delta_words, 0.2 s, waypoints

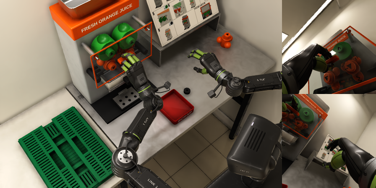R 211 1067 972, -51 57 64, -35 -82 45, 50, tips 15 14 124, 24 79 125, 6 79 125, -10 40 66, -21 39 59. L -85 981 921, -63 1 78, 0 100 -1, 13, tips 15 -32 125, 24 -60 126, 7 -60 126, -10 -40 66, -22 -39 59. Base. Camera 1305, -2 80 60, 100 2 0

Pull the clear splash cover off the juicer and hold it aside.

R tipaway 0 open 1t500500500i500500500m500501500r500500500l500500500 L right 0 close 13t503470486i497515493m499514492r500500497l500500498 B500500500
